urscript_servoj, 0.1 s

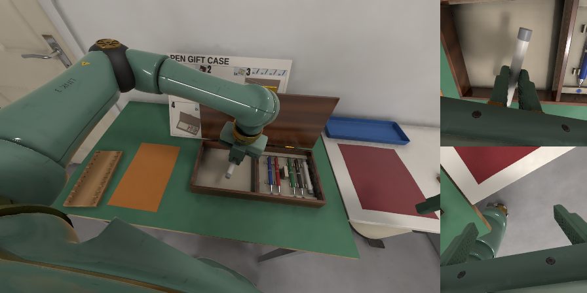R joints 136 73 -132 114 -113 96 -172, 429 -387 153, 0 0 -100, 0 -100 0, 110. L joints 99 25 -100 110 119 -107 120, 429 93 94, 0 13 -99, 0 -99 -13, 14. Torso joints 279. Base. Head 23 52. Camera 160 29 507, 57 24 -79, 39 -92 0
servoj([2.3805, 1.2726, -2.3018, 1.9927, -1.9646, 1.6734, -3.0031]) # right
rq_move(0) # right
servoj([1.7256, 0.4343, -1.7374, 1.9183, 2.0791, -1.8742, 2.0931]) # left
rq_move(222) # left
set_torso([0.279])
set_base([0.000, 0.000, 0.0000])
set_head([0.4001, 0.9079])

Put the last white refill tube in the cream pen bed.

servoj([2.3764, 1.2725, -2.3020, 1.9915, -1.9631, 1.6685, -3.0021]) # right
servoj([1.7178, 0.2269, -1.7376, 1.6664, 2.1242, -1.8601, 2.2127]) # left
rq_move(234) # left
set_torso([0.280])
set_base([0.000, 0.000, -0.0002])
